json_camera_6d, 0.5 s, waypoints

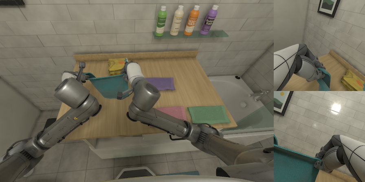R -62 -84 607, -37 3 93, -5 -100 1, 0, tips 17 41 135, 26 55 136, 7 55 137, -11 51 132. L -254 -72 593, 24 -17 96, 95 24 -20, 0, tips 16 -39 136, 26 -53 135, 6 -53 137, -11 -51 132. Base. Head -5 52. Camera 1590, 2 -61 -79
{"right": {"position": [-0.062, -0.084, 0.607], "rotation": [-0.928, 0.040, -0.371, -0.049, -0.999, 0.015], "gripper": 0.000, "thumb": [0.017, 0.041, 0.135], "index": [0.026, 0.055, 0.136], "middle": [0.007, 0.055, 0.137], "ring": [-0.011, 0.051, 0.132]}, "left": {"position": [-0.254, -0.072, 0.593], "rotation": [0.195, -0.956, -0.220, 0.951, 0.239, -0.195], "gripper": 0.000, "thumb": [0.016, -0.039, 0.136], "index": [0.026, -0.053, 0.135], "middle": [0.006, -0.053, 0.137], "ring": [-0.011, -0.051, 0.132]}, "base": [0.000, 0.000, 0.000], "head": [-0.085, 0.908]}

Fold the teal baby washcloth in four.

{"right": {"position": [-0.090, -0.089, 0.609], "rotation": [-0.926, 0.040, -0.376, -0.048, -0.999, 0.013], "gripper": 0.000, "thumb": [0.019, 0.060, 0.129], "index": [0.023, 0.044, 0.132], "middle": [0.006, 0.048, 0.133], "ring": [-0.011, 0.051, 0.132]}, "left": {"position": [-0.284, -0.078, 0.594], "rotation": [0.191, -0.957, -0.220, 0.954, 0.234, -0.187], "gripper": 0.000, "thumb": [0.019, -0.060, 0.129], "index": [0.022, -0.043, 0.132], "middle": [0.006, -0.047, 0.133], "ring": [-0.011, -0.052, 0.132]}, "base": [-0.006, -0.029, 0.001], "head": [-0.085, 0.908]}
